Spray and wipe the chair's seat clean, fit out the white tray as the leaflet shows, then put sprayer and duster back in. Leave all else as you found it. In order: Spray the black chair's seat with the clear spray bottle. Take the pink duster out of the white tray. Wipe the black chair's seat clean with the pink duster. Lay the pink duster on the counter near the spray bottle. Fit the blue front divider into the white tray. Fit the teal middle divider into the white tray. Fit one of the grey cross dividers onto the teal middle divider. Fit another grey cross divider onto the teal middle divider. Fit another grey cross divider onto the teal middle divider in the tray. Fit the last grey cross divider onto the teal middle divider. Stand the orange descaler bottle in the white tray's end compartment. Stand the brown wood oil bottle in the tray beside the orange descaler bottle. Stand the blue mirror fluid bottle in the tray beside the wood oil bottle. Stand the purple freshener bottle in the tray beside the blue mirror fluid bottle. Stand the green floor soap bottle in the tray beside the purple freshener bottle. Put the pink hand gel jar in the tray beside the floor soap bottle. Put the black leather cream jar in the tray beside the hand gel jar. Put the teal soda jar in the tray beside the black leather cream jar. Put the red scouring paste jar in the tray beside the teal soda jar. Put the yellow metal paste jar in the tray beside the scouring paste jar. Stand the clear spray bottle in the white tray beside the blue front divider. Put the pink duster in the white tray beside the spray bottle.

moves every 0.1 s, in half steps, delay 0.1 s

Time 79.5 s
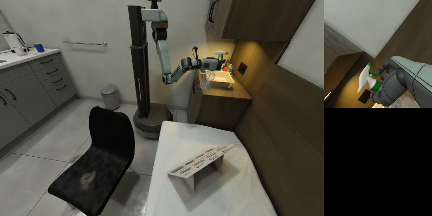C539 R602568481566503575575505434041t519526648i527604650m505569651r484583645e518624517

R386536519500524500500
R390546521500526500500
R394556522500530498500
R404562520500532498500
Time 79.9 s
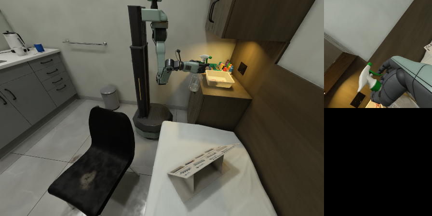C539 R578577484580503559559505419041t519526648i527604650m505569651r484582645e503635533

R416564518500532498500
R424568516500532498500
R431574513500532498500
R437578510500532498500
